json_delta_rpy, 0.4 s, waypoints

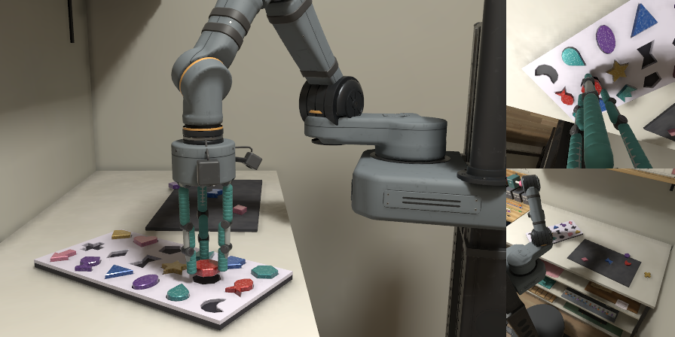R 374 314 870, 0 -1 -100, 100 -4 0, 42. Base. Camera 73 1086 1197, 27 -94 -20, -96 -28 0

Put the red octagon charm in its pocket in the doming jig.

{"arm": {"position": {"x": 0.0, "y": 0.0, "z": -12.0}, "grip": 0.25}, "base": {"forward": 0.0, "left": 0.2, "turn_left": 0.0}}
